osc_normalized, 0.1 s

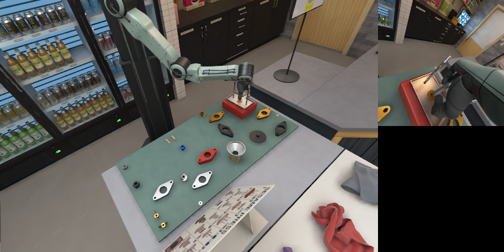R 335 539 968, -1 1 -100, -81 58 1, 21, tips 23 28 129, 23 83 130, 8 54 76, -14 51 68. Base. Camera 1157 56 1685, -68 12 -72, 27 96 -10

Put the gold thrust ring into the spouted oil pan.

[0.004, -0.002, 0.129, 0.000, 0.000, 0.000, 0.62, 0.000, 0.000, 0.000, 0.000, 0.000, 0.000, 0.000, 0.000, 0.000, 0.000, 0.000, 0.000, 0.000, 0.000, 0.000]
